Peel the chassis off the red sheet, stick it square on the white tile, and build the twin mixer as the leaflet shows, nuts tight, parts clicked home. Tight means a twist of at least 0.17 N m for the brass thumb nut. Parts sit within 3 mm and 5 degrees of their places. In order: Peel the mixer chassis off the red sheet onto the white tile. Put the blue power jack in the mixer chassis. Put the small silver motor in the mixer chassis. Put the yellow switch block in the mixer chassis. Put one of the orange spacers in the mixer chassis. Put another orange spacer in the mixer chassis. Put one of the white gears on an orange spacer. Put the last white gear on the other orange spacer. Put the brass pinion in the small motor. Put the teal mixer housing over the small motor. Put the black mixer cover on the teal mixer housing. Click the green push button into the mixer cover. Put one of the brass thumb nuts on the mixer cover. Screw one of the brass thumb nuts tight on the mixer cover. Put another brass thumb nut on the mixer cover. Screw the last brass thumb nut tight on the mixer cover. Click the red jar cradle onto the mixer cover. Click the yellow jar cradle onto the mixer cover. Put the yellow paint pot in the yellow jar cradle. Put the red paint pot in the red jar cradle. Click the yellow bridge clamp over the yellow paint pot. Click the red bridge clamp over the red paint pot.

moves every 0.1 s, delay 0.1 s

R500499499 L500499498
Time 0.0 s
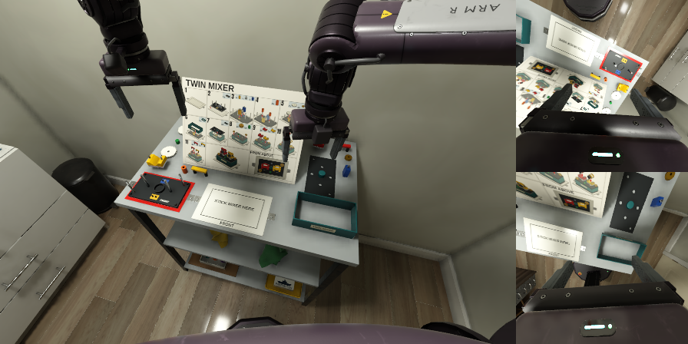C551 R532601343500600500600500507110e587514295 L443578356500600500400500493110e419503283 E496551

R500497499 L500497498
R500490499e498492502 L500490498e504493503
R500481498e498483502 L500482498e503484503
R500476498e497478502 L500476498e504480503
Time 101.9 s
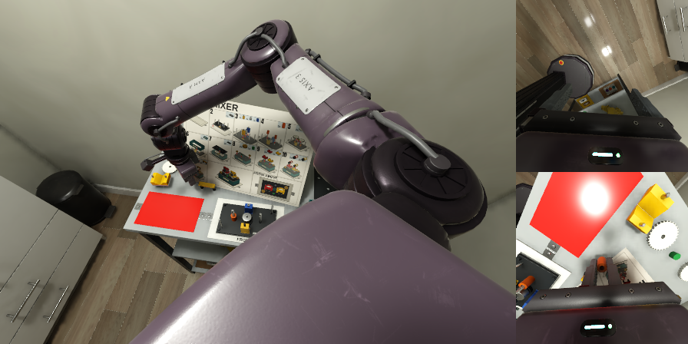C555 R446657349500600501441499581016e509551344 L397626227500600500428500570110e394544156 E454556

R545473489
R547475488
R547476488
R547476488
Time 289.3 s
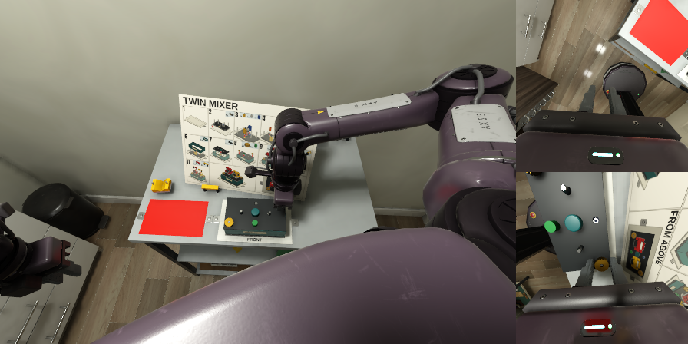C557 R517654321500600500498500600030e586559323 L402626268500600500592500540024e372541204 E476557

R501499500500446500500
R501500500500446501500e498495501
R501500499500445501500
R501499499500445500500
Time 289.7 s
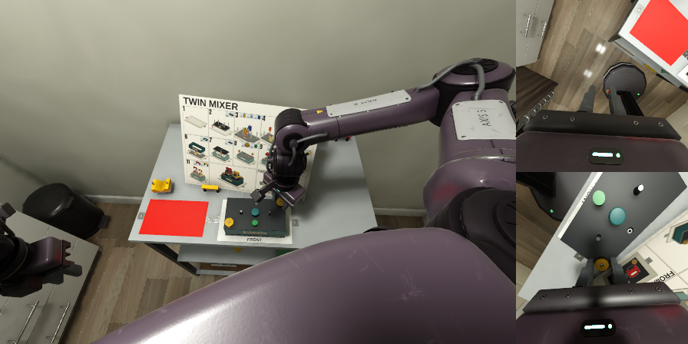C557 R517654321500600500425500566030e585557324 L402626268500600500592500540024e372541204 E476557

R501499499500446500500e495493503
R500499499500446500500
R500499499500446500500
R501499499500445500500
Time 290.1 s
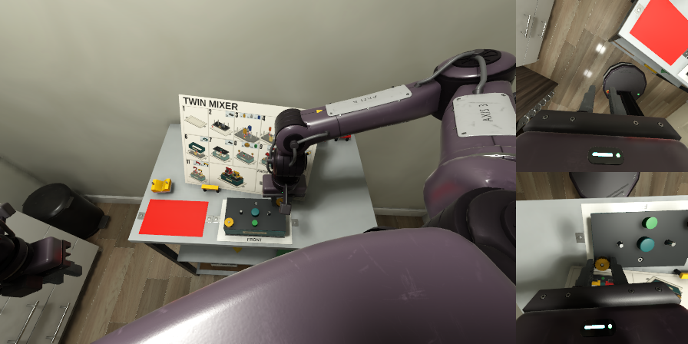C557 R517654321500600500401500489030e584555324 L402626268500600500592500540024e372541204 E476557

R501499499500445500500
R501499500500446501500e497491502
R501500499500446501500
R501499499500445500500
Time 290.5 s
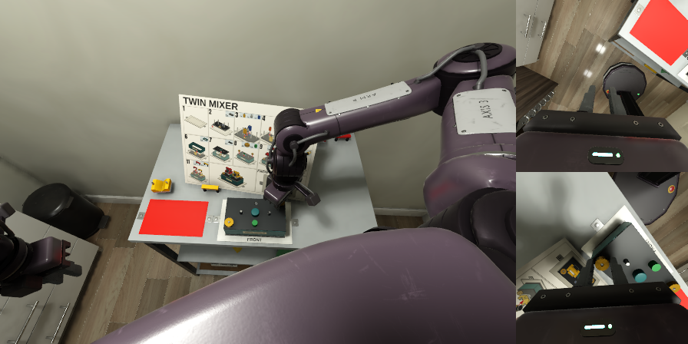C557 R517653321500600500441500419030e583552325 L402625268500600500592500540024e372541203 E476557

R501499499500445500500
R501499500500446500500
R501499500500446500500e494492503 Le499499502
R500500499500446500500
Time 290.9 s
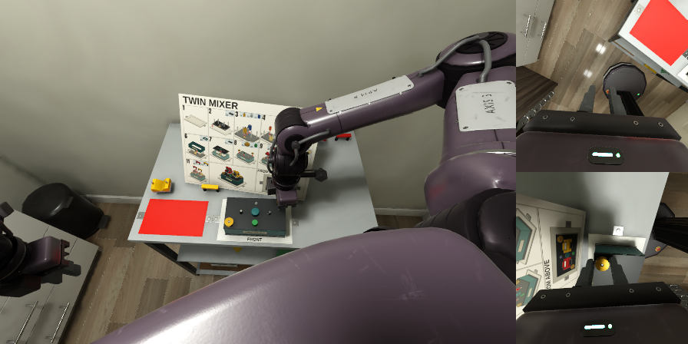C557 R517653321500600500521500402030e583549326 L402625268500600500592500540024e372541203 E476557

R500500499500446500500
R501499499500458500500
R501499499500480500500
hold
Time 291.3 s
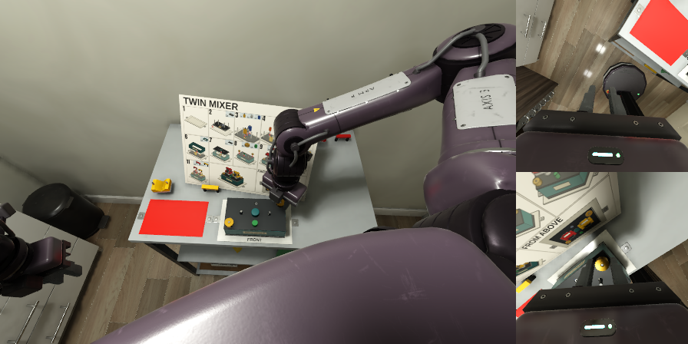C557 R517654321500600500582500443030e581547326 L402626268500600500592500540024e372541203 E476557

hold
R501499500500500500495
hold
hold
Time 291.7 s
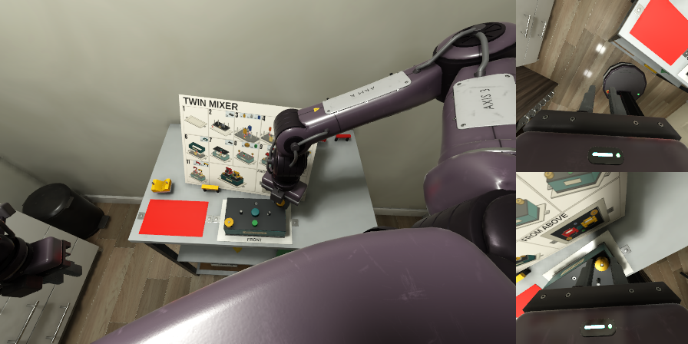C557 R517653321500600500585500447030e581547326 L402626268500600500592500540024e372541203 E476557

hold
hold
R501500499500501500495
hold
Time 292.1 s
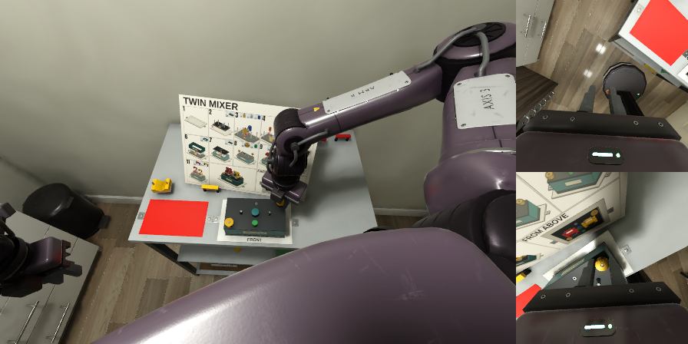C557 R517653321500600500585500447023e581547326 L402626268500600500592500540024e372541203 E476557

R500500499500500500495
R500501499500504500500
R500502499500512500500
R500503499500525500500
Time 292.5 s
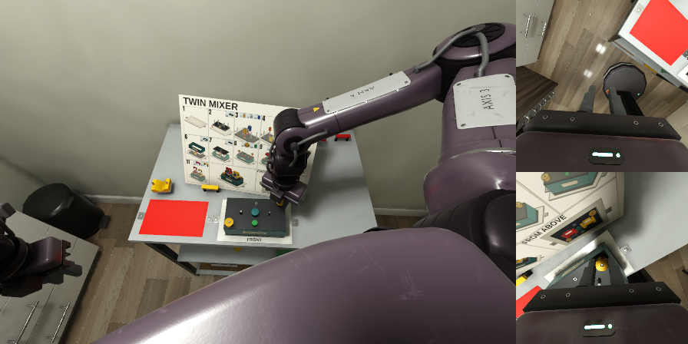C557 R517653322501600500582500442022e581547327 L402626268500600500592500540024e372541204 E476557

R500503499500540501500e502505500
R500503499500550501505
R500503499500553500500
R500503500500554500500
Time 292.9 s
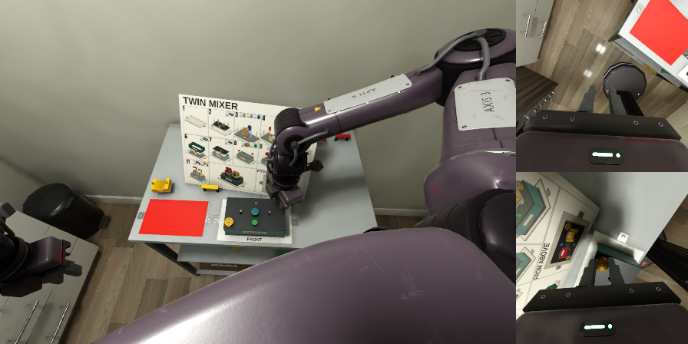C557 R517653322500600500533500406022e582549326 L402626268500600500592500540024e372541204 E476557

R500503500500554500500e500508499
R500503500501554500500
R500503500501554500500
R500503500501554500500e501506500
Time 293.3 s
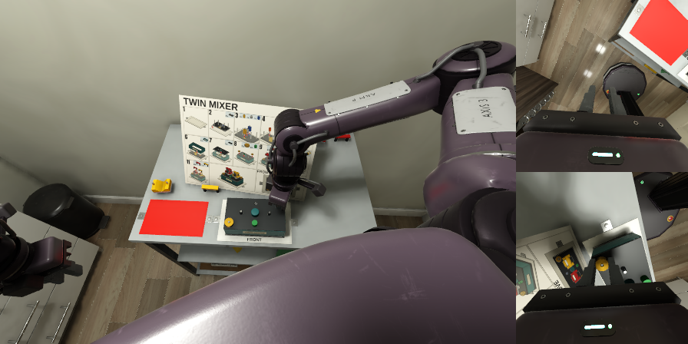C557 R517654322500600500454500411022e583552326 L402626268500600500592500540024e372541204 E476557

R500503501501554500500
R500503501501554500500
R500503501501554500500
R500503501501553500500e500505500
